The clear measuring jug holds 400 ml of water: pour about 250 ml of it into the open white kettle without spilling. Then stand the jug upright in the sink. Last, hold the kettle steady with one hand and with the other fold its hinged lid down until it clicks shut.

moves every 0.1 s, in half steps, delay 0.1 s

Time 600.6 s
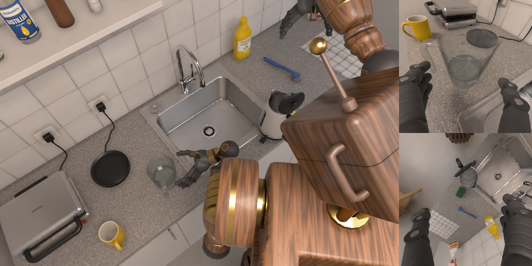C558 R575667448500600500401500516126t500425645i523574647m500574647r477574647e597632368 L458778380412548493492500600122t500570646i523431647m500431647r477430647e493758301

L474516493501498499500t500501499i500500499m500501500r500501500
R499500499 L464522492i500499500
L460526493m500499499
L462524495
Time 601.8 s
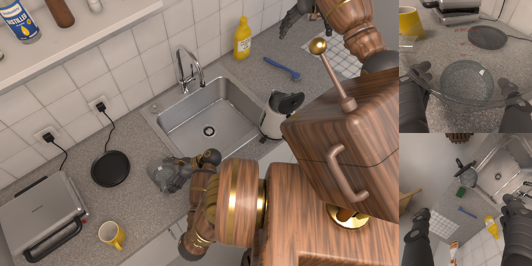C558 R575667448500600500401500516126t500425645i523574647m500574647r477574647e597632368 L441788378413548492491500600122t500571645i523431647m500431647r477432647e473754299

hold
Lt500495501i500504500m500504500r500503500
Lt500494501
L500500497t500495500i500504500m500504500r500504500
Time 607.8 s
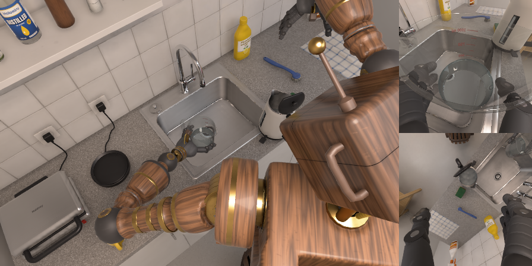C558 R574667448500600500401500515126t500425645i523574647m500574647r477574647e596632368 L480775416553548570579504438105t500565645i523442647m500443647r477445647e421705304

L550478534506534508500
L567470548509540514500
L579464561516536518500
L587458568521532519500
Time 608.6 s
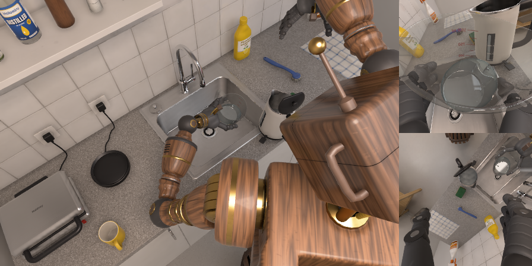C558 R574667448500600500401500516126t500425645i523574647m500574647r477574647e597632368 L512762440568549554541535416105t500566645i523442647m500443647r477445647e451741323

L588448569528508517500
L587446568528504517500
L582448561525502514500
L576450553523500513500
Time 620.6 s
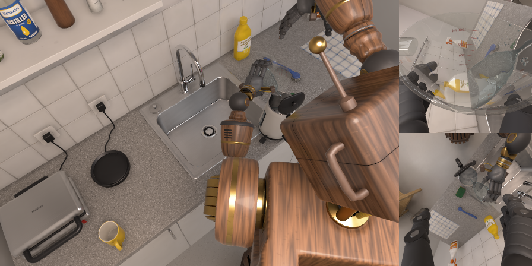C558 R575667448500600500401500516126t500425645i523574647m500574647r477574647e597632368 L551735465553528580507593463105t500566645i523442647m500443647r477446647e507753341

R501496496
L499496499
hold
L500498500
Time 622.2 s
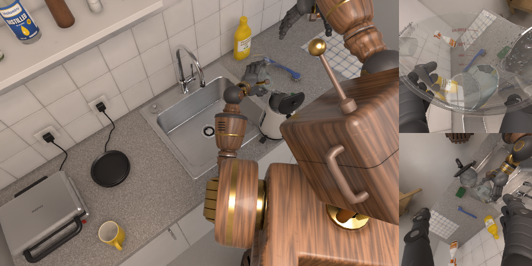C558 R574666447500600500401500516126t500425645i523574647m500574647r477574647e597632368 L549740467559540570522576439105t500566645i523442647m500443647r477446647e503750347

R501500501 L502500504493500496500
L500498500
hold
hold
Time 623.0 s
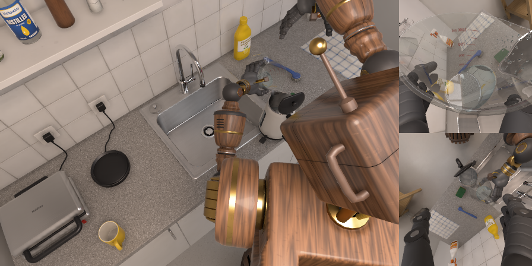C558 R574666448500600500401500516126t500425645i523574647m500574647r477574647e597632368 L549741468560542568523572435105t500566645i523442647m500443647r477446647e502749350

L497500500497500497500
L496504499494500495500
L492508500490498493500
R499500499 L486514503483496489500
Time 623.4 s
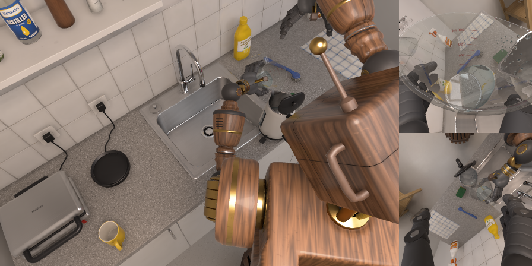C558 R575666447500600500401500516126t500425645i523574647m500574647r477574647e597632368 L549742468561543567525569433105t500566645i523442647m500443647r477446647e501749350

L482522508478496485500
L481526509475498483500
L479528508474496481500
L476528505472494480500
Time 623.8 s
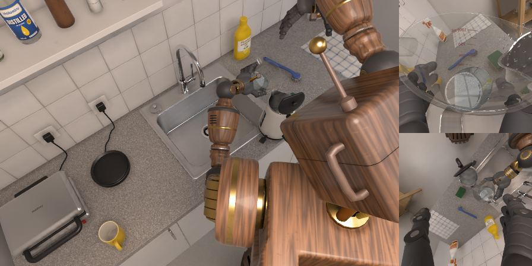C558 R574667448500600500401500516126t500425645i523574647m500574647r477574647e597633369 L545747470564547560534553423105t500566645i523442647m500443647r477446647e497747353

L476530503471494482500
L475534501472494483500
L476540503474492481500
R500500500 L473546503472490480500
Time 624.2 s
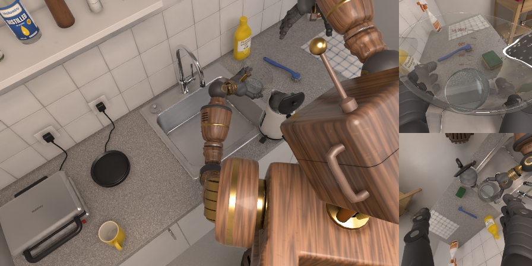C558 R575666448500600500401500516126t500425645i523574647m500574647r477574647e597632368 L540755471568550553544530415105t500566645i523442647m500443647r477445647e492745356

L473552503474490479500
L468562503476490481500
R500496494 L460570502482492484500
L455574499487496488500
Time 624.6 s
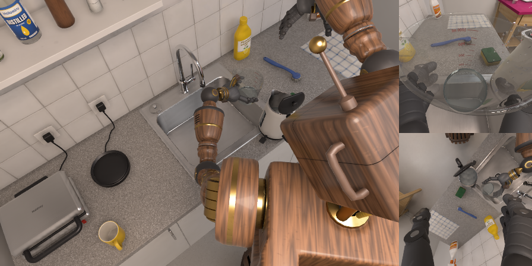C558 R574667448500600500401500515126t500425645i523574647m500574647r477574647e596632368 L533769472572549549553506415105t500566645i523442647m500443647r477445647e488743357

L455580496
L460580496
L466578496500498500500
L473568497500494500500
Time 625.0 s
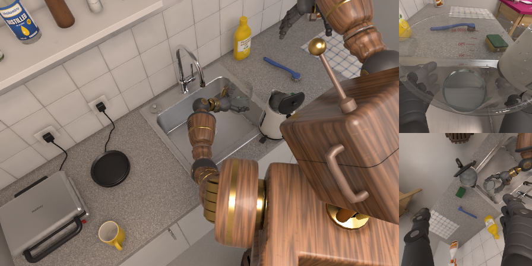C558 R574667448500600500401500516126t500425645i523574647m500574647r477574647e597632368 L524786472574548547554500416105t500566645i523442647m500443647r477445647e485741359

L477560495500490500500
L484548494500488500500
R498498496 L485538492500490500500
L488528495
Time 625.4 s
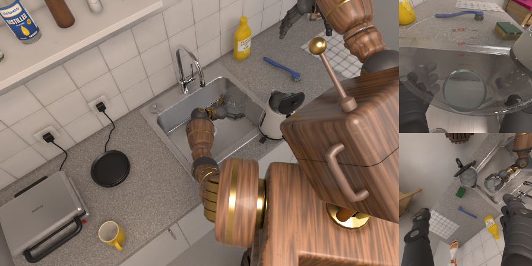C558 R574667448500600500401500516126t500425645i523574647m500574647r477574647e597632368 L519799471571548552560500420105t500566645i523442647m500443647r477445647e485740361

L493518496
L497506497
R500498497
L500496497
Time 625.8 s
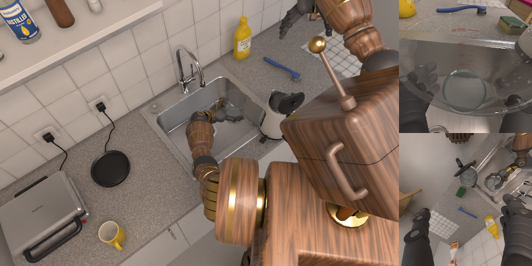C558 R575667448500600500401500516126t500425645i523574647m500574647r477574647e597632368 L518803471570548553560500420105t500566645i523442647m500443647r477445647e486740361

R500498494
R501500499
L497498500
R500500500
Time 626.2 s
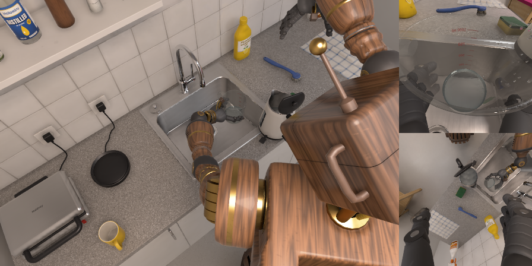C558 R575667448500600500401500516126t500425645i523574647m500574647r477574647e597632368 L518803471570548553561500421105t500566645i523442647m500443647r477445647e486740362

hold
Lt500457499
R501502496e499502499 L501500499
R501514496e500510497 L504512498e501516499
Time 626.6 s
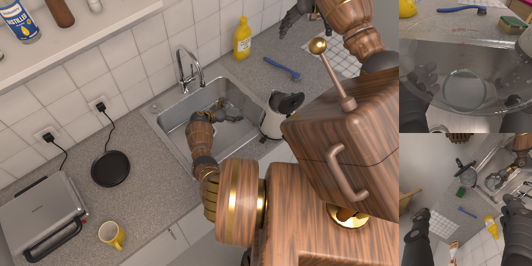C558 R574667448500600500401500516126t500425645i523574647m500574647r477574647e597633369 L518803471570548553561500421105t500565645i523442647m500443647r477445647e486740362

R501530499e500528497 L503528500e501532499
R500542500e500536497 L500542500e501540501
R500552500e500544500 L500552500e503538506
R500550497e499546501 L500548500e502540504
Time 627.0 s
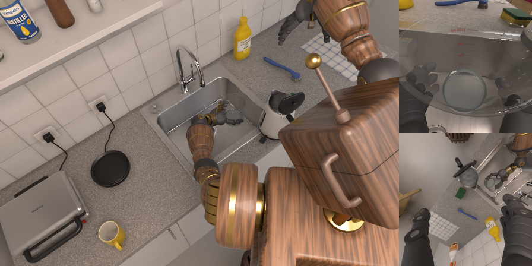C558 R575674448500600500401500516126t500425645i523574647m500574647r477574647e597638368 L518811471570548553561500420105t500565645i523441647m500442646r477445647e486745362

R501548496e499546501 L499544499e500544500
R501542496e500544500 L499542499e499544499
R501542496e500544500 L500540497e500546497
R500538497e500542500 L501536499e498548493
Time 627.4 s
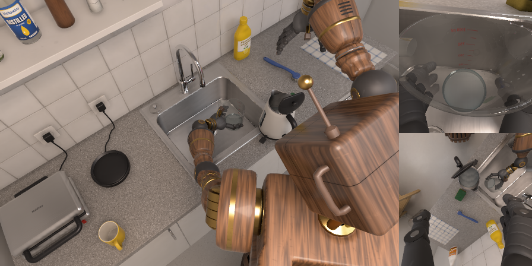C558 R575685448500600500401500516126t500425645i523574647m500574647r477574647e597648368 L518821471570548553561500420105t500565645i523441647m500442646r477445647e486755363

R500528497e501542501 L501526499e497548489
Re501524501 L499510499e497526492
hold
R503496497 L501496499
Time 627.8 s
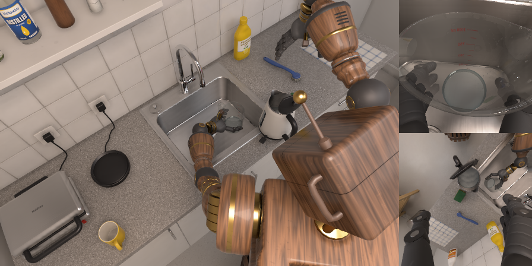C558 R574690448500600500401500516126t500425645i523574647m500574647r477574647e597656368 L517826471570548553561500421105t500565645i523441647m500442646r477445647e485764361

hold
hold
hold
L500502500
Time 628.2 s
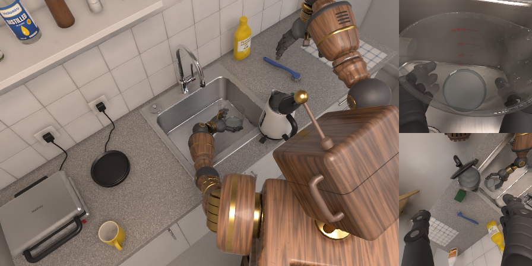C558 R575690448500600500401500516126t500425645i523574647m500574647r477574647e597656368 L518826471570548553561500420105t500565645i523441647m500442646r477445647e486763362

L500504497
L498508496
L497510497
R500500500 L500510500
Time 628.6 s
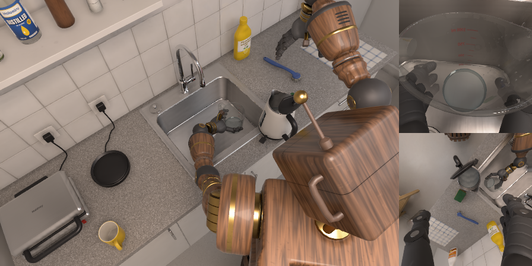C558 R574690448500600500401500516126t500425645i523574647m500574647r477574647e597656368 L518828470570548553561500420105t500565645i523441647m500442646r477445647e486763363

L500510500
L500508500
L499508499
L500510497
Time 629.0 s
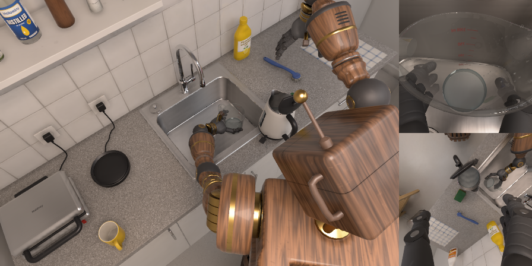C558 R574690448500600500401500516126t500425645i523574647m500574647r477574647e597656369 L518831471570548553561500420105t500565645i523441647m500442646r477445647e487761365

L500510497
L499496499
hold
hold
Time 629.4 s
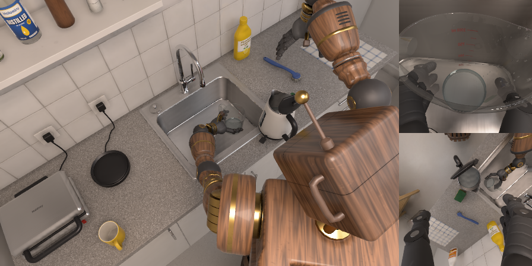C558 R575690448500600500401500516126t500425645i523574647m500574647r477574647e597656368 L518831471570548553560500420105t500565645i523441647m500442646r477444647e487760366

R500498497 L500498497
R500498500 L497498497
R500498500
L500500500t500473502i500512501m500514501r500515500
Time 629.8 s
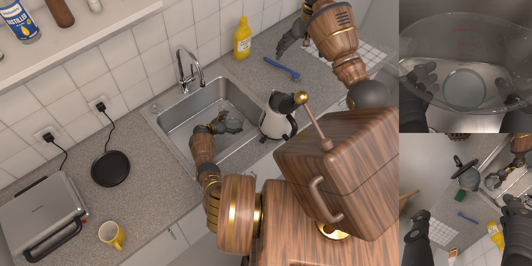C558 R575690448500600500401499516126t500425645i523574647m500574647r477574647e597658369 L518831470570548553561500421105t500565645i523441647m500442646r477444647e487761365

L500500500500500500500t500494501i500503500m500503500r500503500
L500498497t500501500i500499500m500499500r500499500
Lt500502500i500498500m500498500r500498500
L501498499t500503500i500497500m500497500r500497500
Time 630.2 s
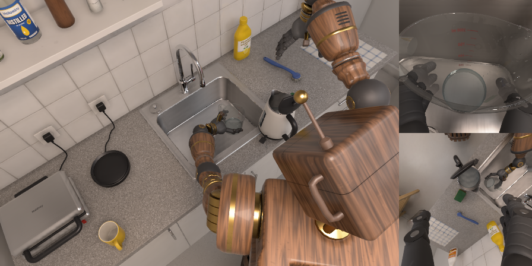C558 R575690448500600500401500516126t500425645i523574647m500574647r477574647e597657369 L518831471570548553561500421109t500567645i523440647m500440646r477443646e487761365

Lt500504500i500495500m500495500r500493500
Lt500507500i500492500m500491500r500489500
Lt500504500
Lt500501500
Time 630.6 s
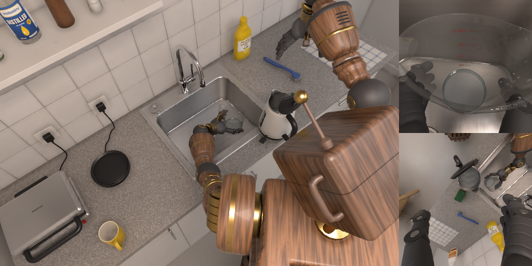C558 R575690448500600500401500516126t500425645i523574647m500574647r477574647e597656369 L518831471570548553561500421121t500572644i523433647m500433646r477434646e487761365

hold
Lt500498500
R498498496 L501498499
hold
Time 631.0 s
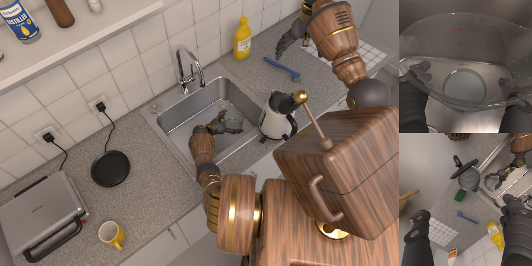C558 R574690448500600500401500515126t500425645i523574647m500574647r477574647e597656368 L517831470570548553561500421123t500571645i523431646m500430646r477431646e487761365

hold
hold
hold
hold
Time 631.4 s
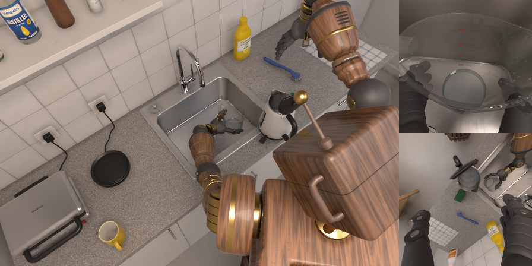C558 R574690448500600500401500516126t500425645i523574647m500574647r477574647e597656368 L518831471570548553561500421123t500571645i523431646m500430646r477431646e487761365

R501498499 L501500501
L500500503
R500500500 L499498501
hold
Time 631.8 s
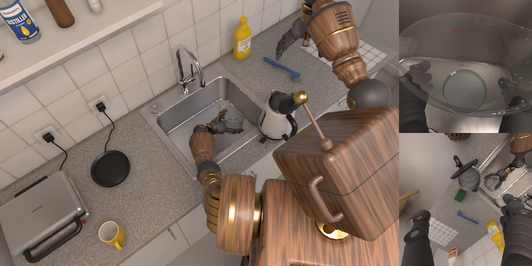C558 R575690448500600500401500516126t500425645i523574647m500574647r477574647e597656369 L518831471570548553561500420123t500571645i523431646m500430646r477431646e488760366

L499500499
Rt500501500i500499500m500499500r500499500
Rt500505500i500495500m500495500r500495500 L495494493
L487488488
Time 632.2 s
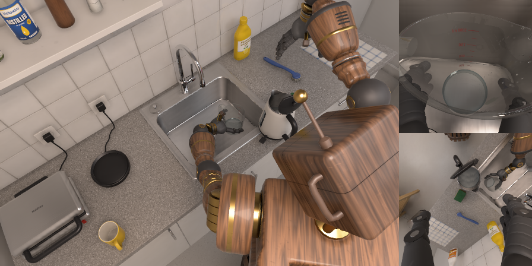C558 R575690448500600500401500516126t500425645i523573647m500573647r477573647e597656368 L518831471570548553561500420123t500571645i523431646m500430646r477431646e488760366

R499498499t500504500i500496500m500496500r500496500 L477484484
Rt500503500i500496500m500496500r500496500 L472480480
Rt500503500i500496500m500496500r500496500 L468474476
Rt500503500i500496500m500496500r500496500 L468464473
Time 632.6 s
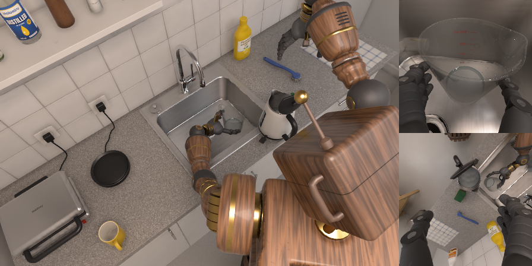C558 R575690448500600500401500516118t500431645i523567647m500567647r477567647e597657369 L513827467570548553561500421123t500571645i523431646m500430646r477431646e483764359

Rt500503499i500496499m500496499r500496499 L471458476
Rt500503499i500496499m500496499r500496499 L481460480
Rt500503500i500496500m500496500r500496500 L491472489
Rt500503500i500495500m500495500r500495500
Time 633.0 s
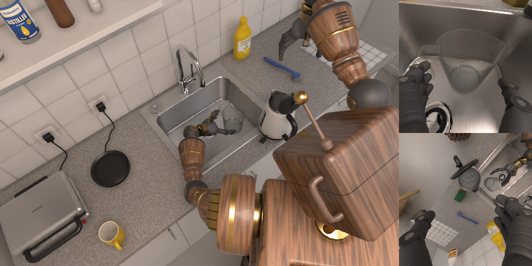C558 R575690448500600500401500516109t500434645i523561646m500561646r477561646e597656368 L507819463569548553561500421123t500571645i523431646m500430646r477431646e475768350

Rt500504500i500494500m500494500r500494500
Rt500504500
Rt500504500i500495500m500495500r500495500
R500496497t500504500i500495500m500495500r500495500 L500498497
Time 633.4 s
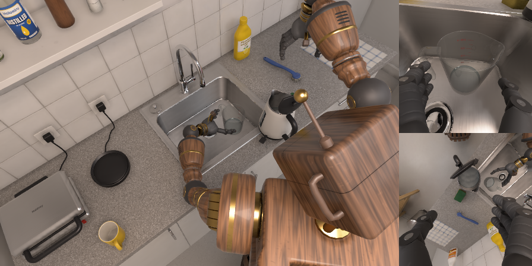C558 R574690448500600500401500516100t500438645i523556646m500556646r477556646e597656368 L507819463570548553561500421123t500571645i523431646m500430646r477431646e474768349

Rt500504500i500494500m500494500r500494500 L500496497
R503500500t500504500i500495500m500495500r500495500
Rt500504500i500494500m500494500r500494500 L501500501
Rt500505499i500495500m500495500r500495500
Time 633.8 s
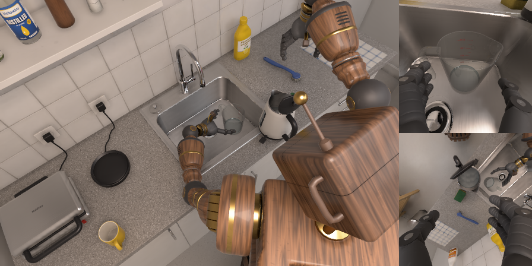C558 R575690448500600500401500516090t500442645i523550646m500550646r477550646e597657369 L507818462570548553561500421123t500571645i523431646m500430646r477431646e474768349

Rt500505500i500495500m500495500r500495500 L501498499
Rt500505500i500495500m500495500r500495500
Rt500505500i500495500m500495500r500495500
Rt500506500i500495500m500495500r500495500
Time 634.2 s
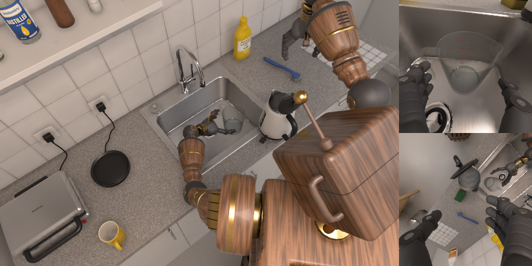C558 R575690448500600500401500516079t500447645i523544646m500544646r477544646e597656369 L507818463570548553561500420123t500571645i523431646m500430646r477431646e474768349

Rt500506500i500495500m500495500r500495500 L497498500
R499490499t500505500i500495500m500495500r500495500e499492501 L496490499e499490499
R499474499t500505500i500495500m500495500r500495500e499476501 L499474499e499474499
R499458499t500505500i500495500m500495500r500495500e502470504 L501458499e500462500
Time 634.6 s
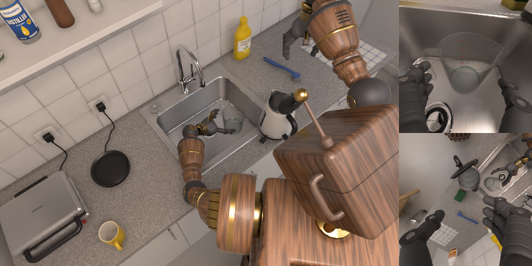C558 R574688448500600500401500516068t500453645i523539646m500539646r477539646e597656369 L507817463570548553561500421123t500571645i523431646m500430646r477431646e474767349

R501446496t500505500i500495500m500495500r500495500e502480510 L501446496e498458496
R501446496t500505500i500495500m500495500r500495500e501482511 L500446497e497458497
R500454500t500505500i500495500m500495500r500495500e500470506 L497452500e499458499
R499460504t500505500i500495500m500495500r500495500e500458500 L499458501e500458500
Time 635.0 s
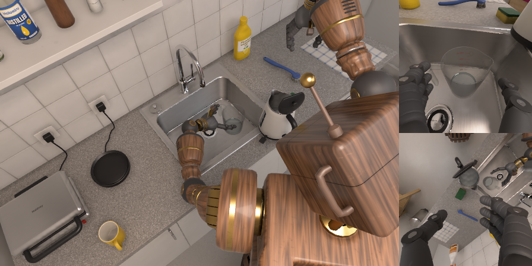C558 R575677447500600501401499516058t500458645i523533646m500533646r477533646e597650370 L507806462570548553561500421123t500571645i523431646m500430646r477431646e474758348

R499458504t500505500i500495500m500495500r500495500e500456500 L499458501e500456500
R500454500t500505500i500495500m500495500r500495500e500456500 L500456500e501456501
R500462497t500505500i500495500m500495500r500495500e500442494 L501460499e503456503
R500476497t500505500i500495500m500495500r500495500e498440487 L503476497e504468504
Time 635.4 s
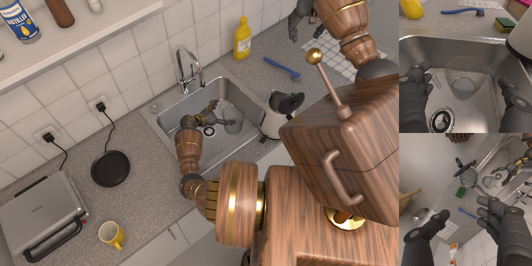C558 R575668448500600500401500516047t500463645i523528646m500528646r477528646e597641370 L507796463570548553561500421123t500571645i523431646m500430646r477431646e474748349

Rt500505500i500495500m500495500r500495500
Rt500505500i500495500m500495500r500495500
Rt500505500i500495500m500495500r500495500
R501498499t500505500i500495500m500495500r500495500 L500498500
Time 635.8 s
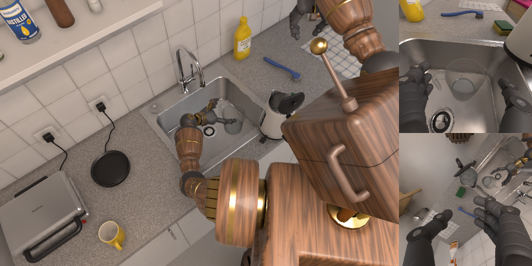C558 R574667448500600500401500515037t500468645i523522646m500522646r477522646e597633369 L507795463570548553561500421123t500571645i523431646m500430646r477431646e474744349

Rt500505500i500495500m500495500r500495500
Rt500505500i500495500m500495500r500495500
Rt500505500i500495500m500495500r500495500 L503498500
Rt500505500i500495500m500495500r500495500
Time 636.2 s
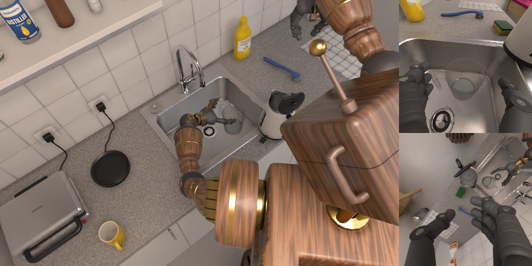C558 R574666447500600500401500516026t500473645i523517646m500517646r477517646e597632368 L507794462570548553561500421123t500571645i523431646m500430646r477431646e474744349

Rt500505500i500495500m500495500r500495500
Rt500505500i500495500m500495500r500495500 L500496497t500505500i500496500m500496500r500496500
Rt500505500i500495500m500495500r500495500 L502482491501502499500t500513496i500487496m500488496r500487496
Rt500505500i500495500m500495500r500495500 L506468484506504497500t500519491i500481491m500481491r500481491
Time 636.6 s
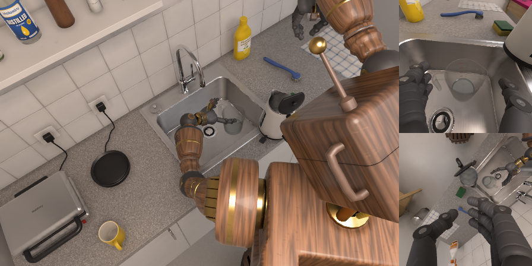C558 R575667448500600500401500516016t500478645i523511647m500511647r477511647e597633368 L507794462570548553560500420126t500573644i523428646m500428646r477429646e474744349

Rt500505500i500495500m500495500r500495500 L522462476508506494500i500485491
R499498499t500505500i500495500m500495500r500495500 L539466466512510490500m500490494
Rt500505500 L557470458520514483500m500496497
Rt500505500 L568472449524516479500
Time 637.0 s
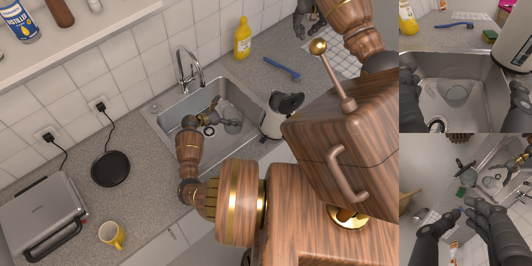C558 R574666448500600500401500516005t500483645i523506647m500506647r477506647e597633369 L513786456576540552556503417126t500589637i523412638m500412638r477412638e472746343

Rt500505500 L571470443526514475500
Rt500505500 L569466436526510472500
Rt500505500 L566462433521506468500
R499500499t500506500 L561462439515504468500
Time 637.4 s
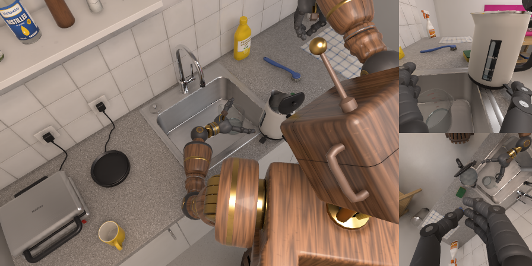C558 R575666448500600500401500516000t500488645i523504647m500505647r477504647e597633368 L529779443585515550549509413126t500591635i523411637m500411637r477411637e476752332

Rt500506500 L559466451508500470500
Rt500508496i500496498m500495498r500496498 L555470461503500476500
Rt500510495i500495498m500493497r500495498 L548478471501500482500
Rt500503498i500498500m500496499r500498500 L540482480501498484500
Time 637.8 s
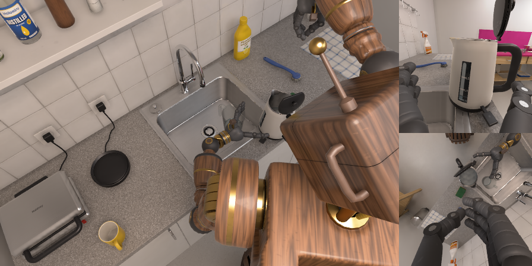C558 R574667448500600500401500516000t500492645i523503646m500506647r477503646e597633369 L541772433586495550550504414126t500591635i523411637m500411637r477411637e482756321

L532488483501498490500
L525492488501500493500
R500498500t500502499m500496498 L514494497
Rt500502499
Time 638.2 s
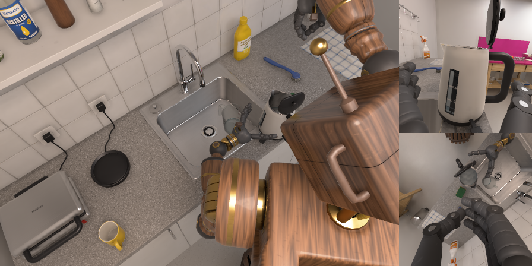C558 R575666448500600500401500516000t500492645i523502646m500506648r477502646e597632368 L548769430585488551552500414126t500591635i523411637m500411637r477411637e488758317

L500500500
Rm500497499
hold
hold
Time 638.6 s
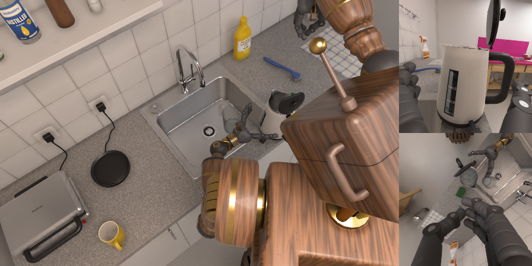C558 R575667448500600500401500516000t500492645i523502646m500506647r477502646e597632368 L548769430585488551551500414126t500591635i523411637m500411637r477411637e488758317

R498496496
hold
R500496497 L500500500
hold
